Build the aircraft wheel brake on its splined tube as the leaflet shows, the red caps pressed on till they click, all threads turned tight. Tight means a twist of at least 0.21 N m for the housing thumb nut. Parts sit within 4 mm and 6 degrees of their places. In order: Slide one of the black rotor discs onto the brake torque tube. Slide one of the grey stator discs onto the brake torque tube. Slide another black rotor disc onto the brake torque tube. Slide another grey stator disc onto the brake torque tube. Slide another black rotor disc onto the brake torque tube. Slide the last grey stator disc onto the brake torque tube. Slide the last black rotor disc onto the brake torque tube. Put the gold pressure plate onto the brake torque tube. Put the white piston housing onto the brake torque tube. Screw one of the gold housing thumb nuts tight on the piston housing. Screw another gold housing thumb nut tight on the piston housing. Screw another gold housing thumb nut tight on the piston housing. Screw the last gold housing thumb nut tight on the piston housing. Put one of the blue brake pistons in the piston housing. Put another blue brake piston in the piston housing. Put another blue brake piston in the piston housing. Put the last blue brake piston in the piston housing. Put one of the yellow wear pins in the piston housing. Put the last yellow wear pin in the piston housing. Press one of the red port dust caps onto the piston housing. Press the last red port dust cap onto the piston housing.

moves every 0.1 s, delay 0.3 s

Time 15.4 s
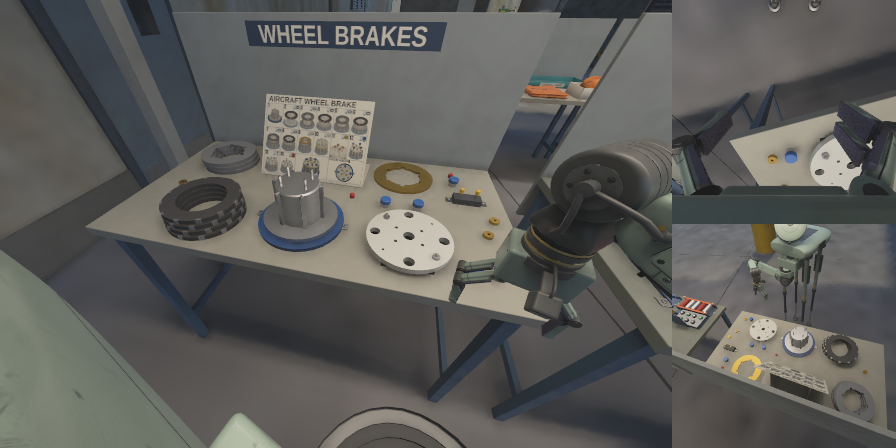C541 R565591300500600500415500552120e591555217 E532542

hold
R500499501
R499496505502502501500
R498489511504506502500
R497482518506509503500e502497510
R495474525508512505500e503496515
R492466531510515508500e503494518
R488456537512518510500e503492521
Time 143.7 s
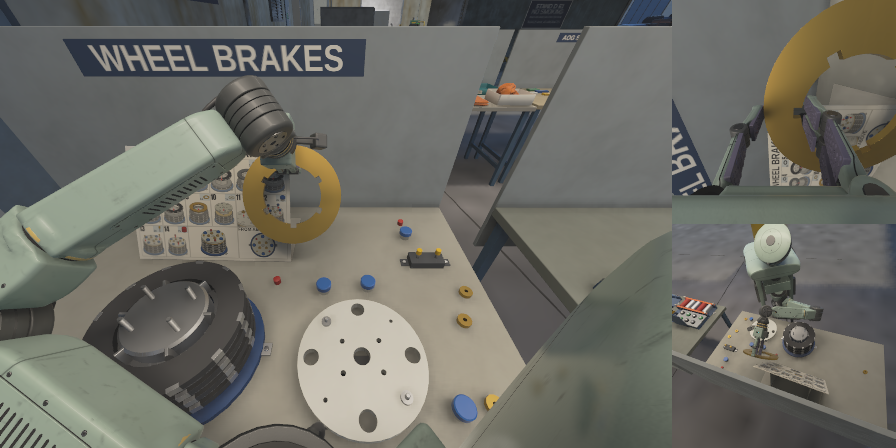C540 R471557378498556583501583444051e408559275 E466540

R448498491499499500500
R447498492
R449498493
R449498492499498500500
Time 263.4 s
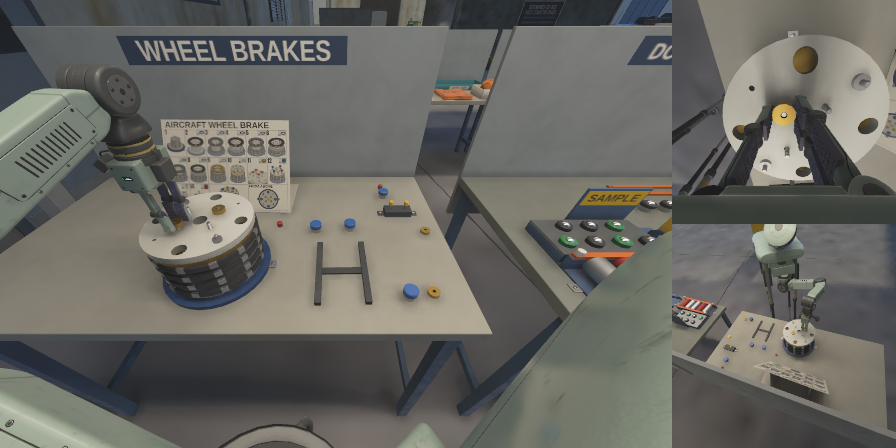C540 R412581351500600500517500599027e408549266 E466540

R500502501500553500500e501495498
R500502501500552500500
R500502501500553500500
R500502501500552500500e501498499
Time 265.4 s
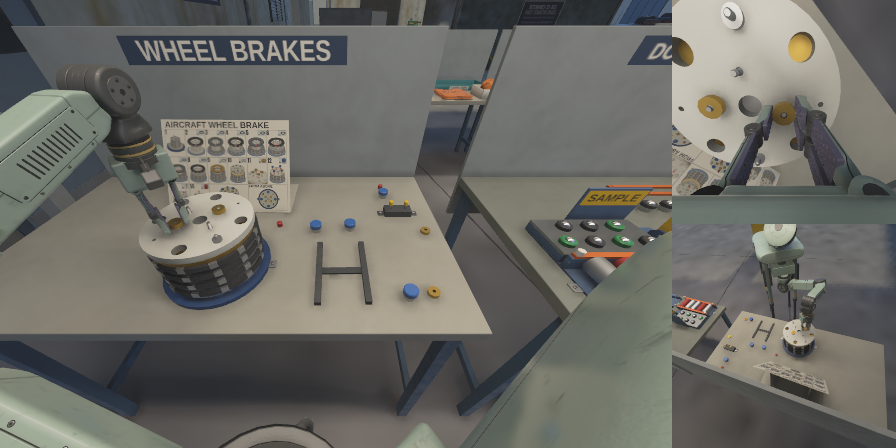C540 R412581351500600500420500440027e407551266 E466540

hold
hold
R500500500
hold
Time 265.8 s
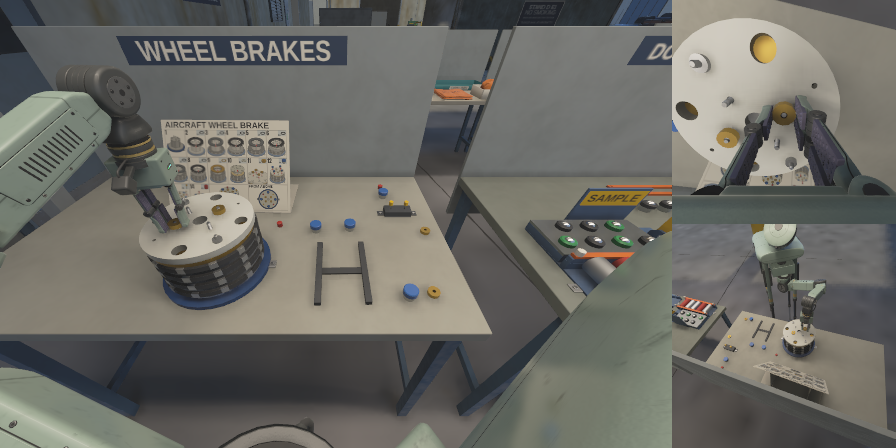C540 R412581351500600500402500483027e407552267 E466540

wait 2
R500501501500475500510
R501501501500450500508
R501501501500441500500
R500501500500441500500
R499500500500441500500
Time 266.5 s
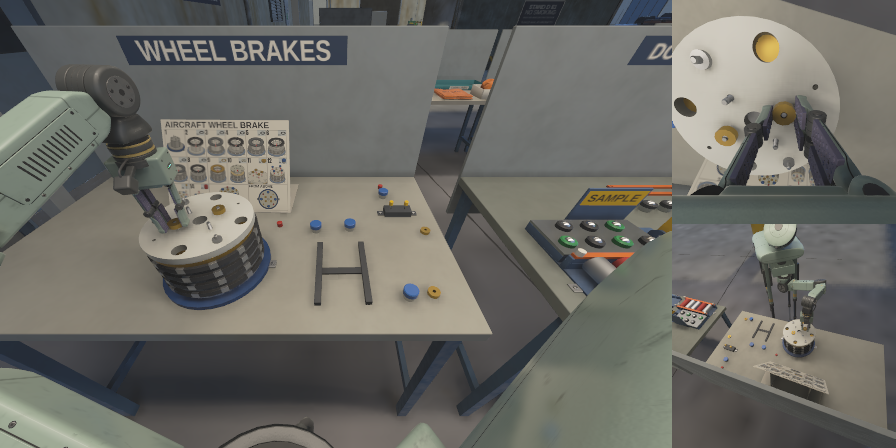C540 R412581351500600500405500469028e407551266 E466540

R500500500500440499500
R500500500501440500500
R500500500500440500500
R500499500500441500500
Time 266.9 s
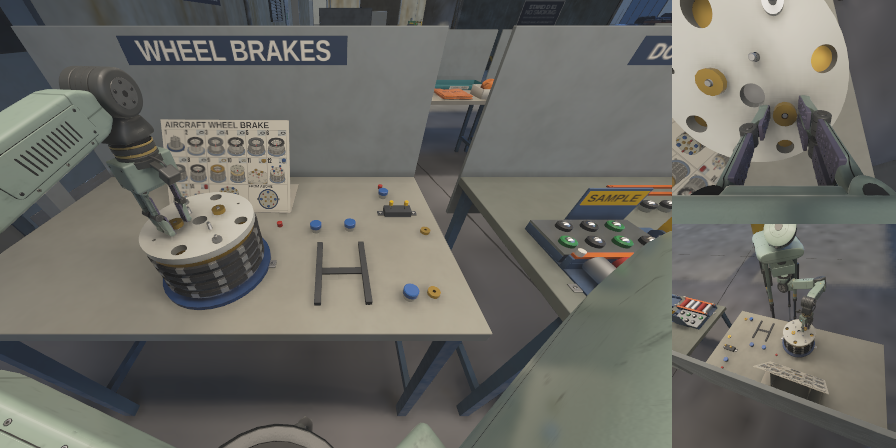C540 R412582351500600500464500407035e409546265 E466540

R500500500500440500500e503494498
R500500500501440500500e501497498
R499500500501441500500e498502500
R499500500500441500500
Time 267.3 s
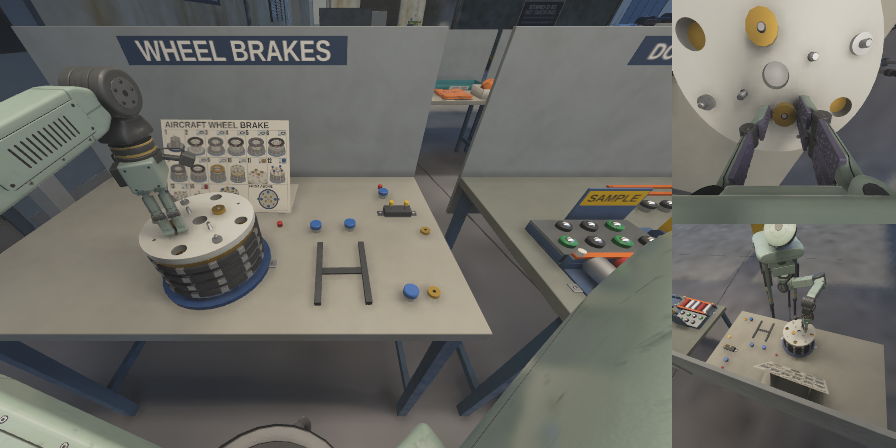C540 R412582352500600500551500414035e411540263 E466540

R500501500500441499500e500501500
R500500500500439499500e500500499
R500500500500439500500e498504500
R500499499500441500500
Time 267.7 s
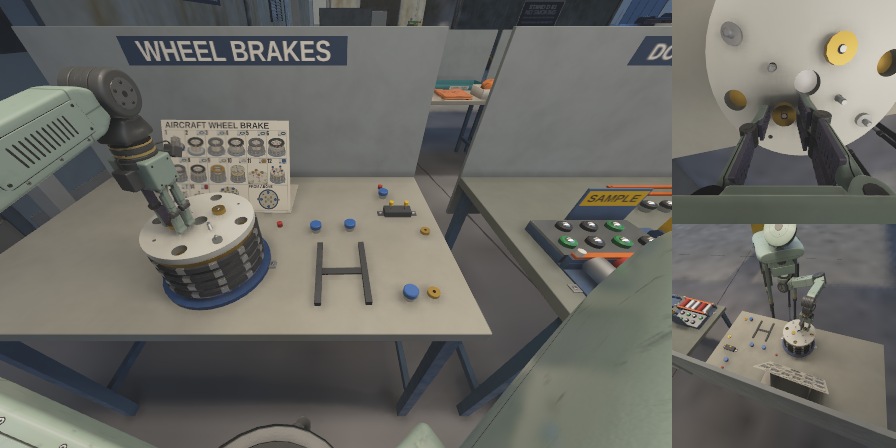C540 R412582352500600500599500486035e411540263 E466540

R500500499500441500500e500500499
R500500500500441500500e500501500
R500501500500441500500e499503501
R500500500500439500500e500501500
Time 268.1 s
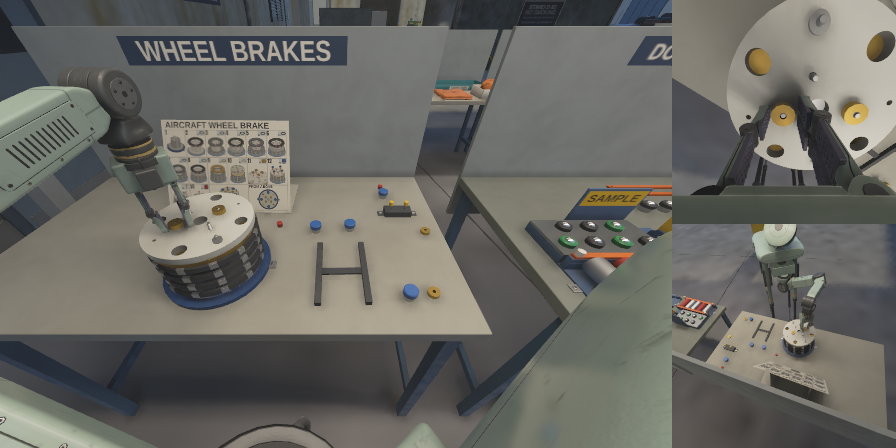C540 R412582351500600500572500570035e411540263 E466540

R500500500500440500500e501498500
R500500500500439499500e500499500
R500500500500449499489
R500500500500490500500
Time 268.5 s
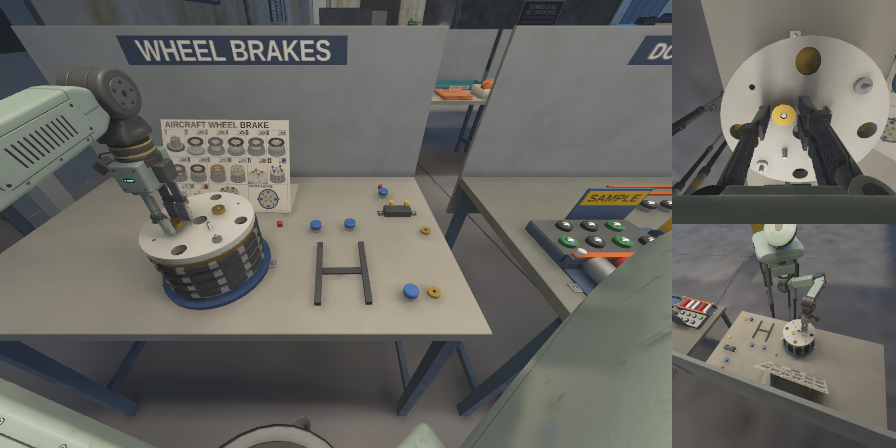C540 R412582351500600500491500600035e411540263 E466540

R500500500500534501500
R500500500500556500500e493517504
R499500501500559500500
R500500501500560500500
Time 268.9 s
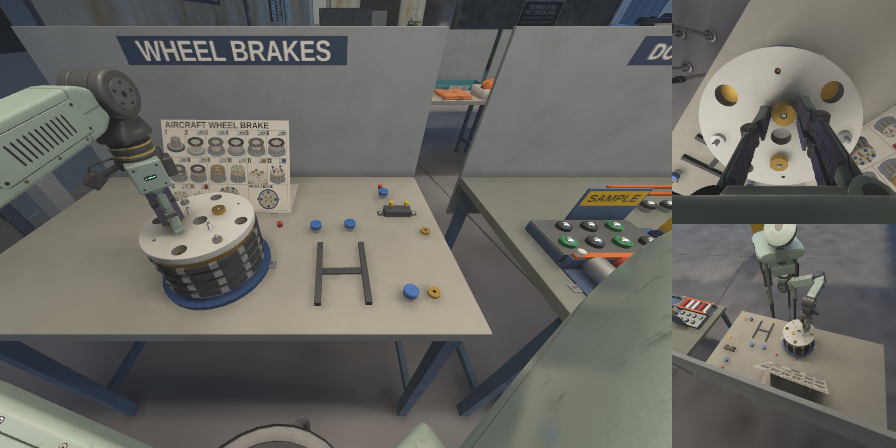C540 R412582351500600500437500577031e411540263 E466540

R500500501500560500495
R500500501501561500500
R500500501501559500500
R501500501500560500500e500501501
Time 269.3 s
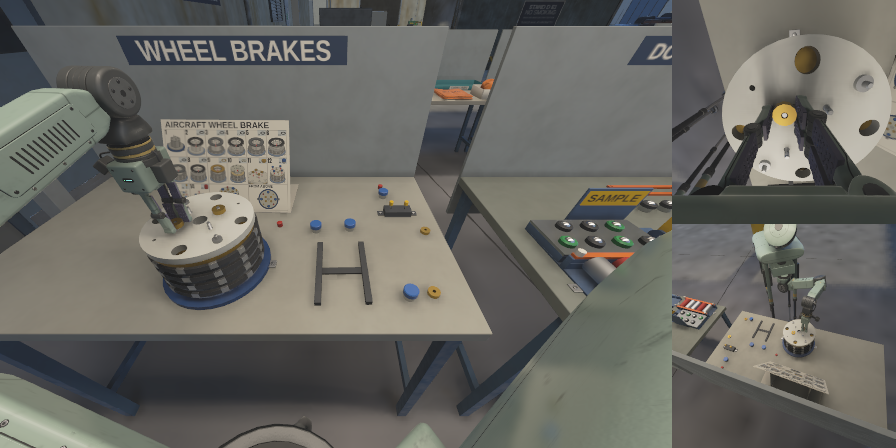C540 R412582351500600500517500599028e409546265 E466540

R501500501500560500500
R501500501500559500500e500501500
R501500501500561500500e501498499
R501500501500560500500
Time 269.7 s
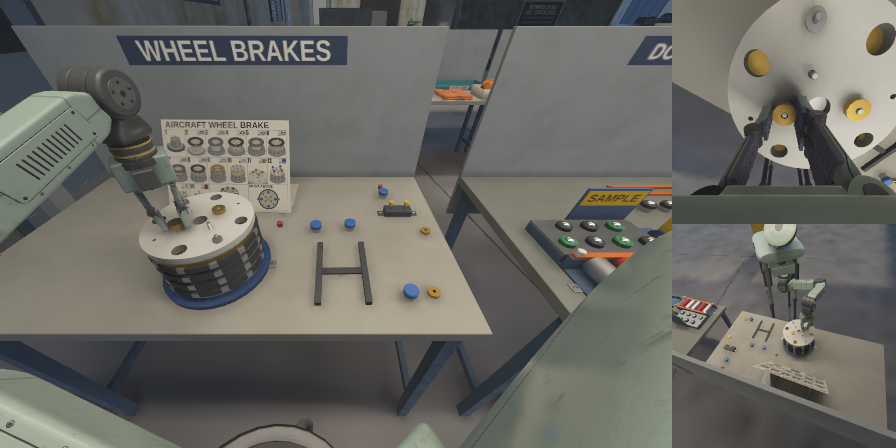C540 R412582351500600500588500547028e408549266 E466540

R501500501500560500500e500500500
R501501500500560500500e500497499
R501501500500561500500
R501501500500560500500e500500500
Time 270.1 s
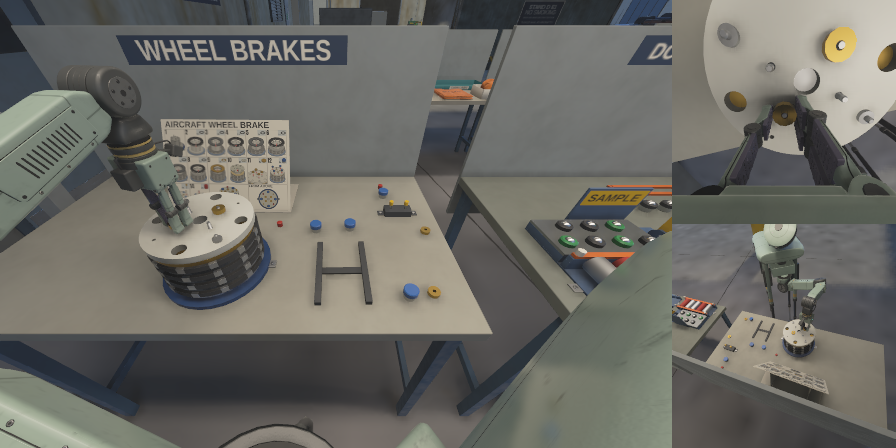C540 R412581351500600500592500461028e408550266 E466540

R501501500500560500500e501498499
R501501500500560500500
R501501500500561500500e500499499
R500501500500561500500
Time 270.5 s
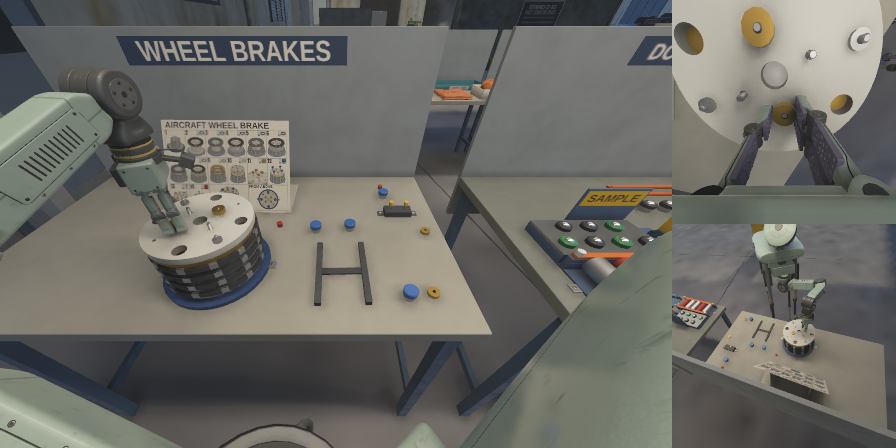C540 R412582351500600500527500404028e408550266 E466540

R500501500500560500500
R500501500500560500500
R500501500500555500500e501496499
R500501501500536500500
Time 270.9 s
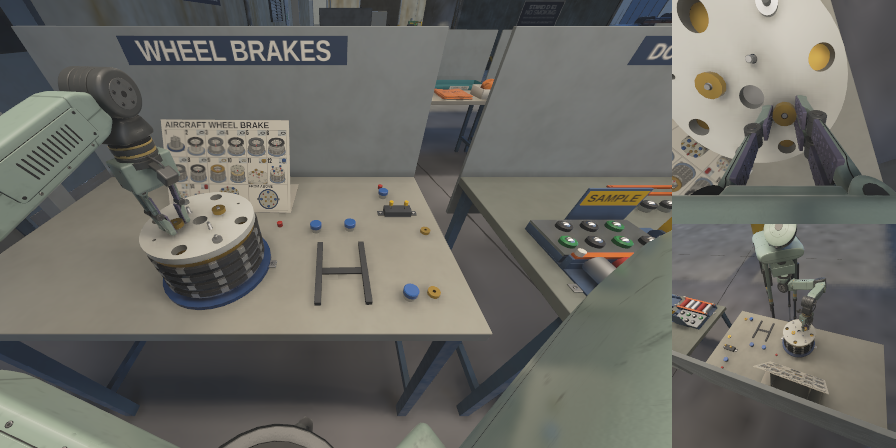C540 R412582351500600500441500419027e407550266 E466540

hold
hold
hold
R500500500500500500500
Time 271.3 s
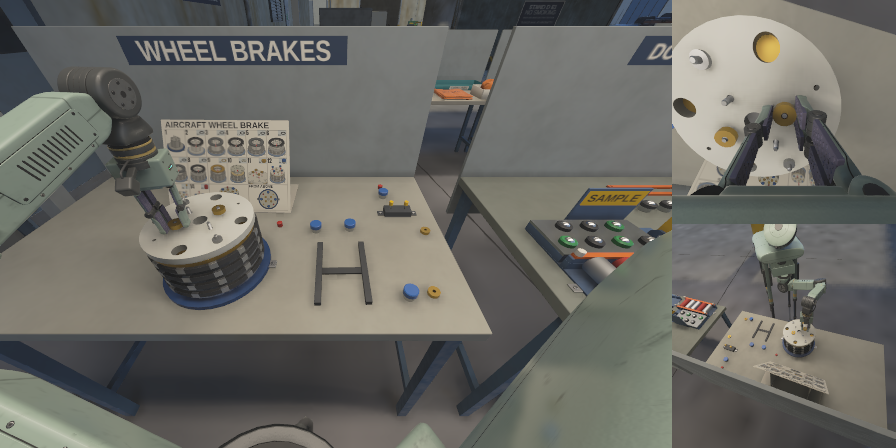C540 R412582351500600500402500481027e407550266 E466540

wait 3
R500500501500475500510
R500500501500450500507
R500500501500440500500
R500500500500440500500
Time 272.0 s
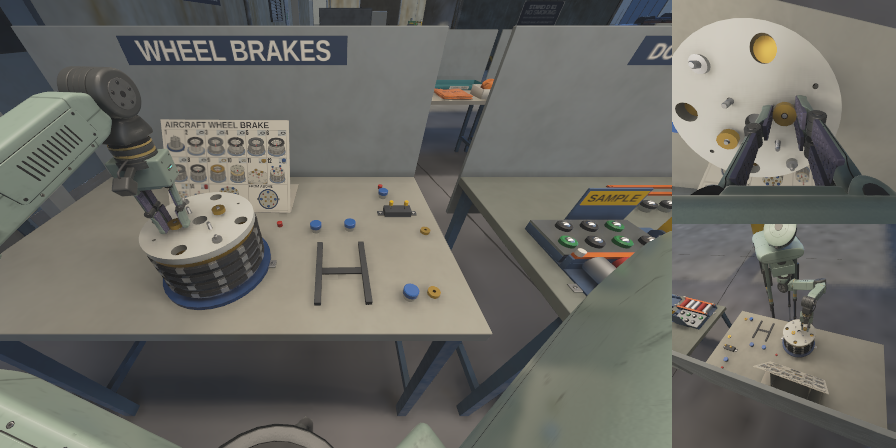C540 R412582351500600500402500483027e407550266 E466540

R500500500500440500500
R500500500500440500500
R500500500500441500500e507483495
R500500500500441500500e504490497
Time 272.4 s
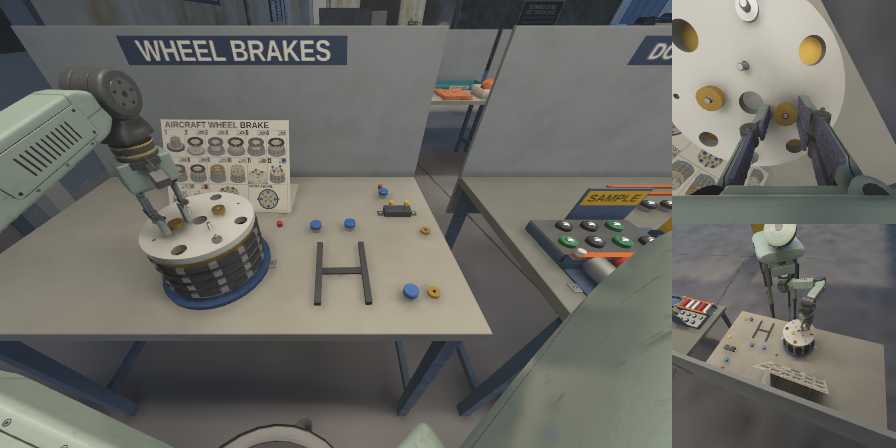C540 R412582351500600500445500417035e409546265 E466540

R500500500501440500500e501497499
R499500500501441500500e498504500
R499500500500441500500
R500500500500440499500e501497500
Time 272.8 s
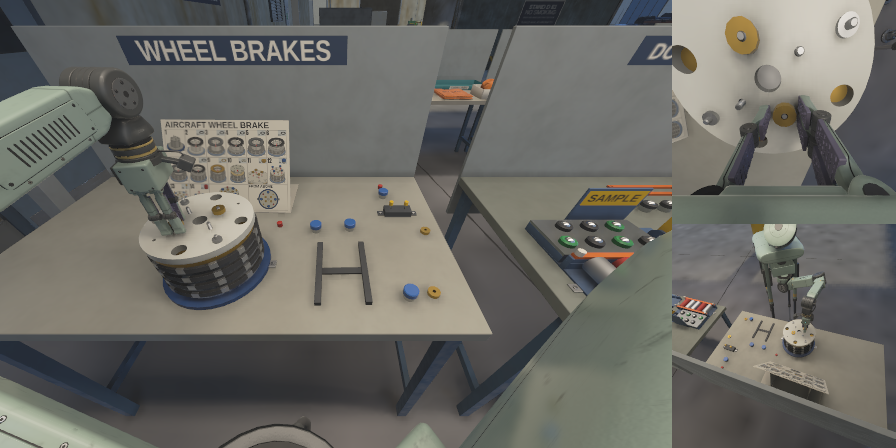C540 R412582351500600500531500405035e411540263 E466540

R500500500500441500500e499502500
R499500500500441500500e499502500
R500500500500441500500e499502500
R500500499500439500500
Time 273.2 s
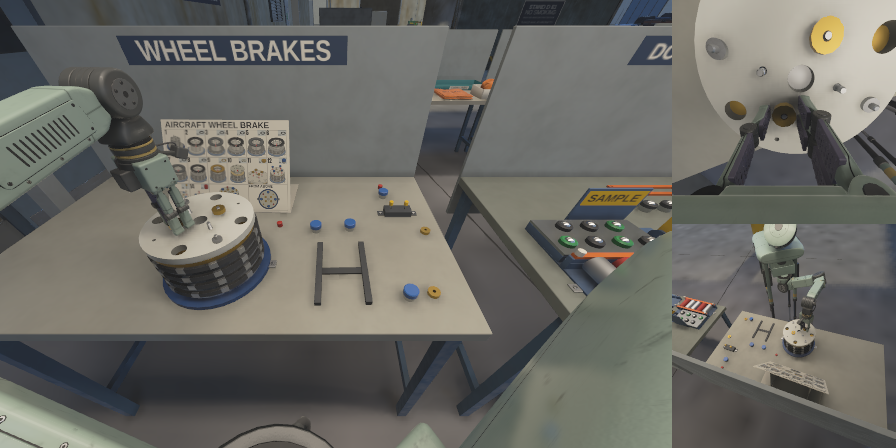C540 R412582352500600500594500465035e411540263 E466540

R500500500500439500500e500501499
R500500500500440500500
R500500500500440500500e499503500
R500499499500440500500
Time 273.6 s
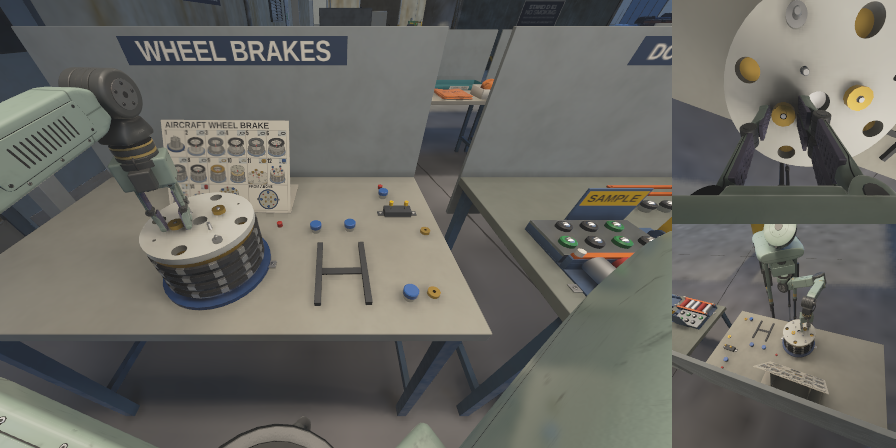C540 R412582351500600500586500551035e411540263 E466540

R500500500501440500500e499502500
R500500500500441500500e499502500
R500501500500441499500e500500500
R500500500500448500489e499501500
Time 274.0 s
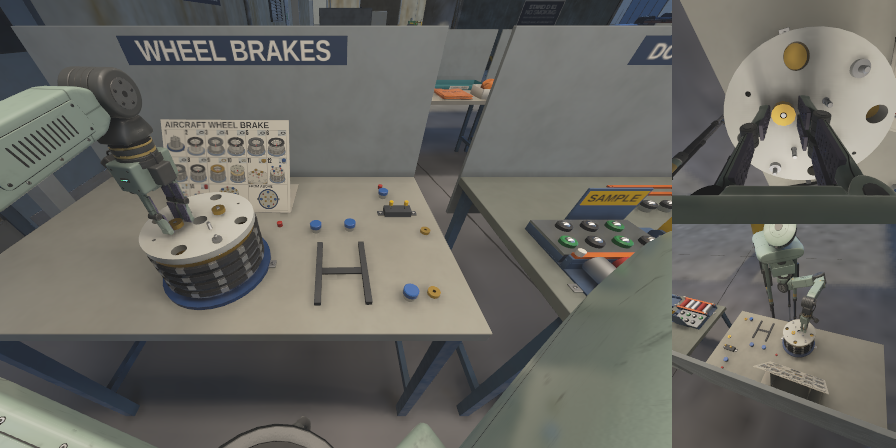C540 R412582351500600500513500599035e411540263 E466540

R500500500500490500500
R500500500500535500500
R500500500500556500500
R499500500500559500500
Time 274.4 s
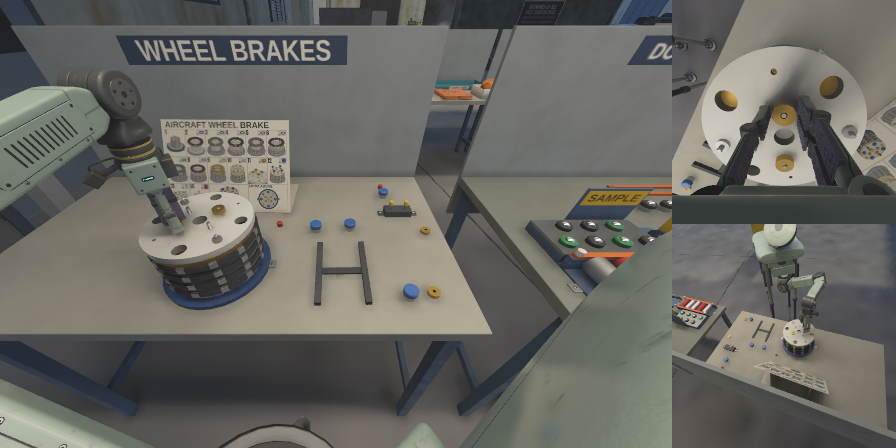C540 R412582351500600500434500575034e411540263 E466540

R499500501500561500495
R499500501500561500500
R499500501500561501500
R500500501501560501500e499504501
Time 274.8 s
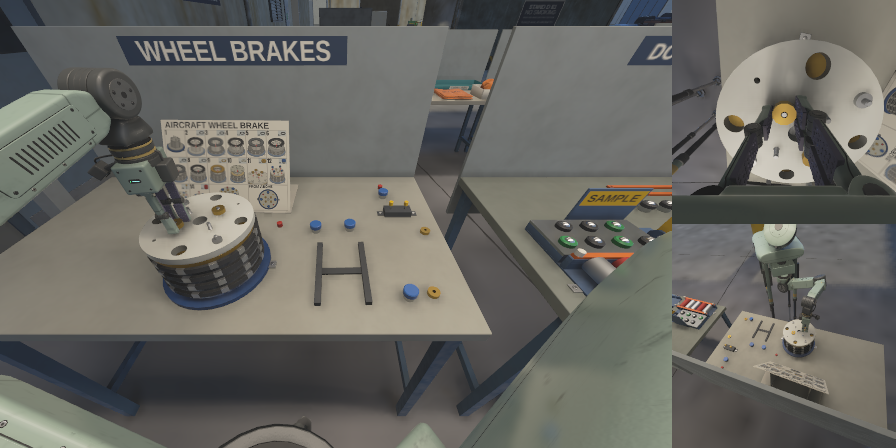C540 R412582351500600500495500600027e409545264 E466540

R500500502501559500500
R500500502500559500500
R500500502500559500500e501497500
R501500502501560500500
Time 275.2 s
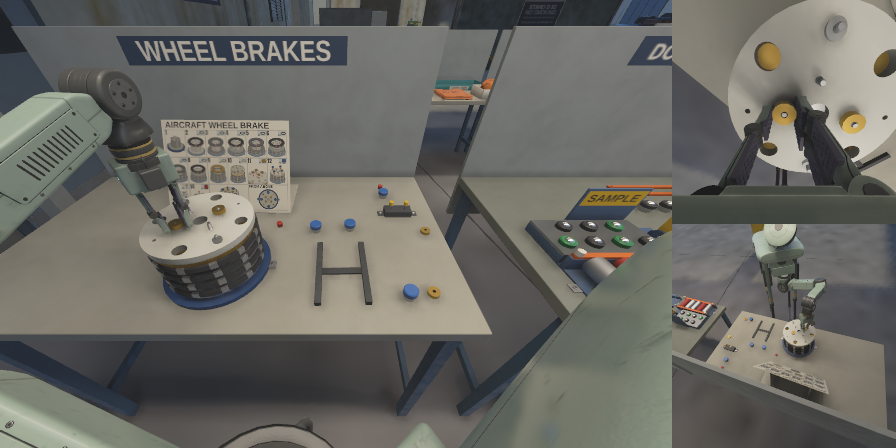C540 R412582351500600500576500565027e408549265 E466540

R501500502501560500500e500500500
R501500502500561500500e502495499
R501500502500561500500
R502500502500559500500e499503501
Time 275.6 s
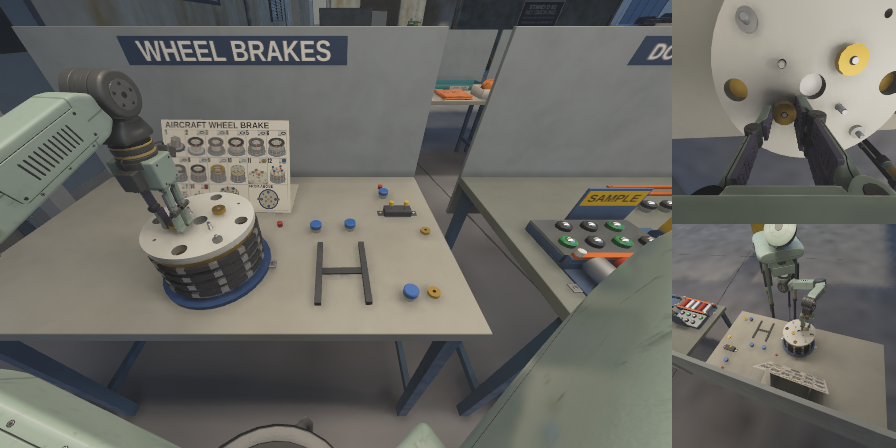C540 R412582351500600500599500483027e407550266 E466540

R502500501500560499500e501497499
R502500501500561499500
R502500501500560500500e500501501
R502499500500561500500e500499499
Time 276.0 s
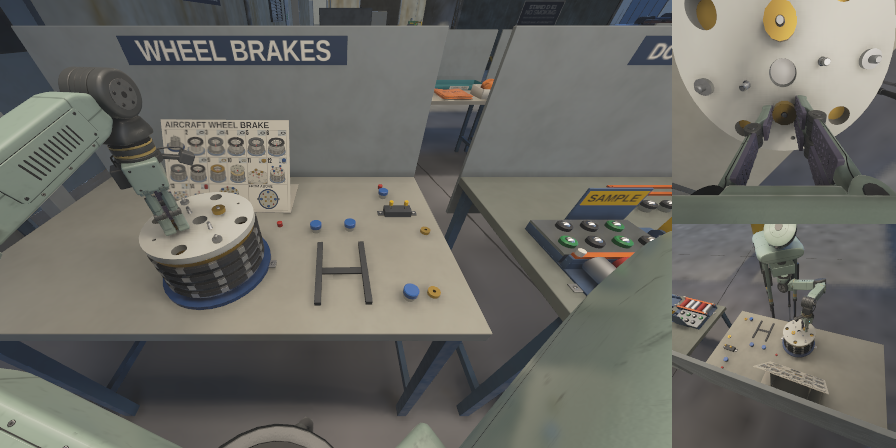C540 R412582351499600500548500412027e408550266 E466540

R502499500500560500500
R502499500500560500500e500500500
R502499500500560500500e501496499
R501499499500557500500
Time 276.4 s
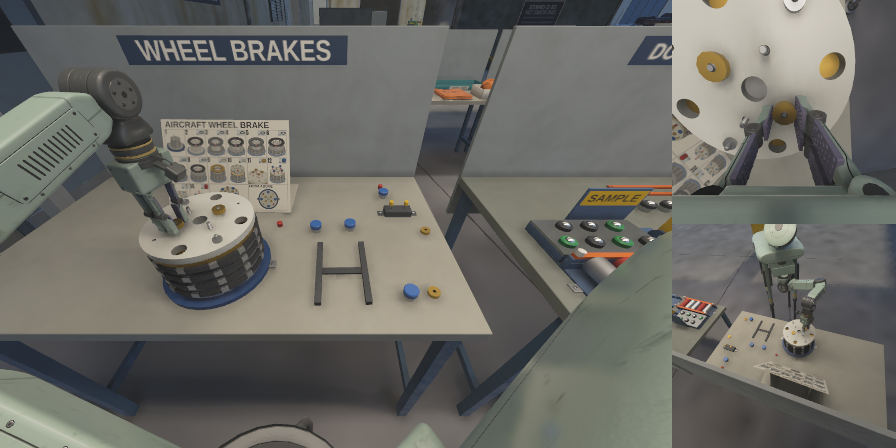C540 R412582351500600500461500408027e408550266 E466540

R501499499500536500500
R501499499500513500500
hold
hold
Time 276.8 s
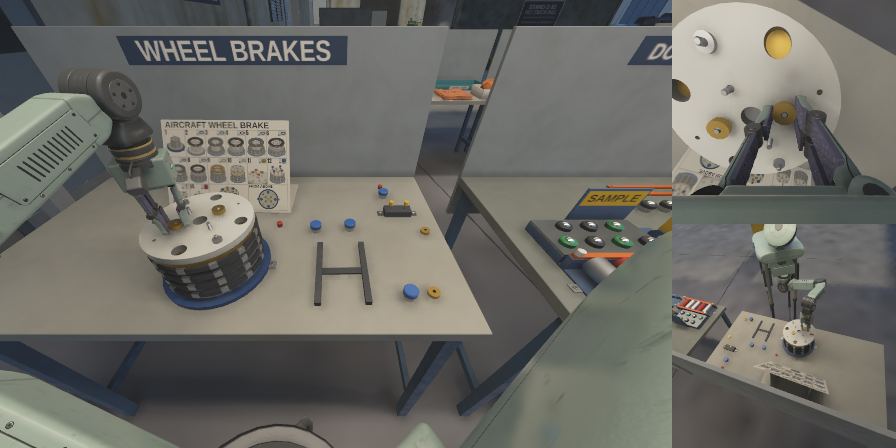C540 R412582351500600501404500472027e407551266 E466540

R501499500499475500510
R501499500499449500508
R501499500500440500500
R500499499500440500500e505485494
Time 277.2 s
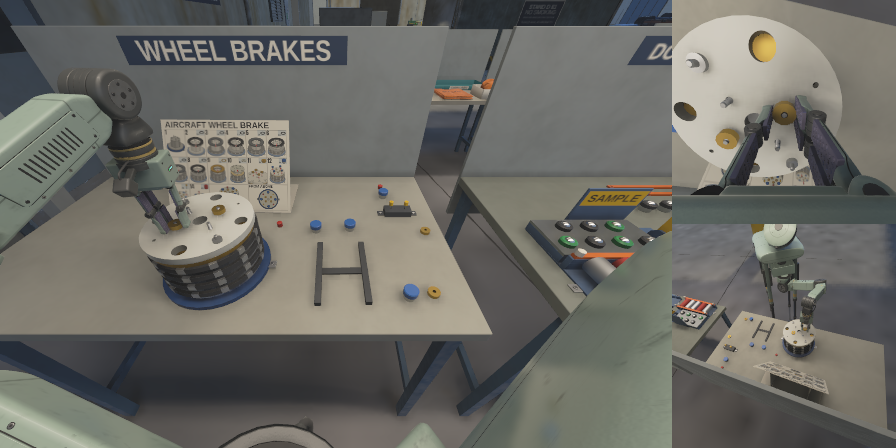C540 R412582351500600501401500483027e407551266 E466540

R500500499500440500500
R500500500500440500500
R500500501501440500500
R500500501501440500500
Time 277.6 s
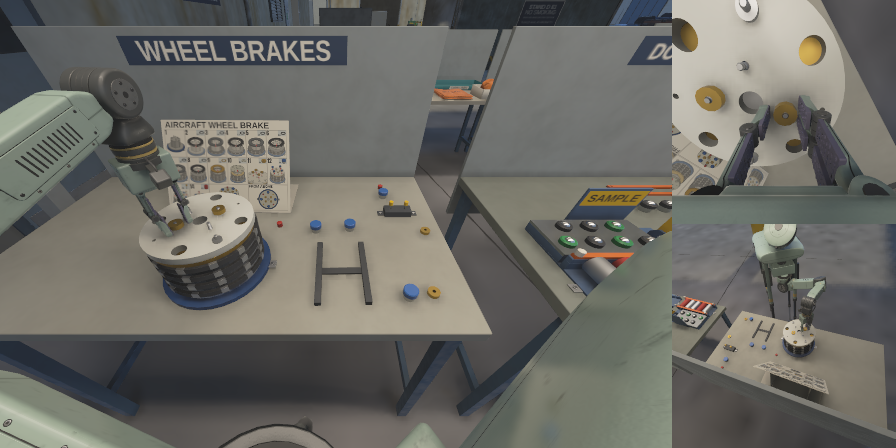C540 R412582351500600500445500417035e409546265 E466540

R499500500500441499500e502496499
R499500500500439499500e500500500
R499500500500440500500e498504500
R500499500500441500500
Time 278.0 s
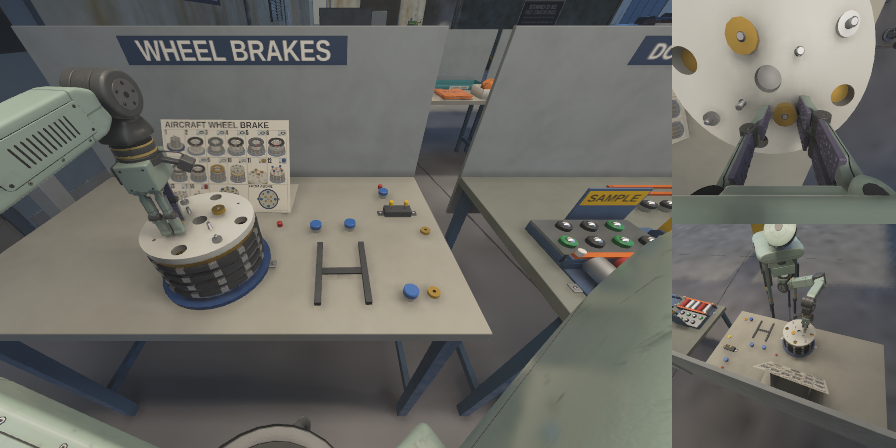C540 R412582352499600500530500405035e411540263 E466540

R500500500500440500500e500500500
R500500499500441500500
R500500500500442500500e499503500
R500500500500440500500
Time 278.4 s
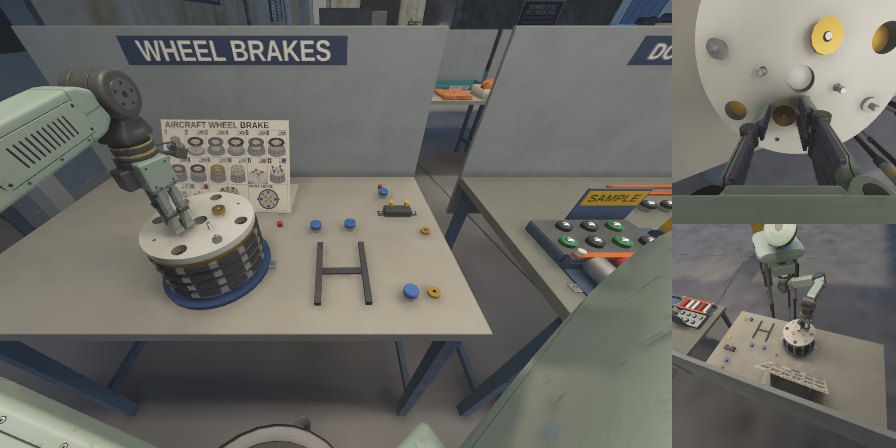C540 R412582352500600500594500466035e411540263 E466540

R500501500500440500500e499502500
R500500499500439500500e499500499
R500500500500439500500e499502500
R500500500500440500500e500500500
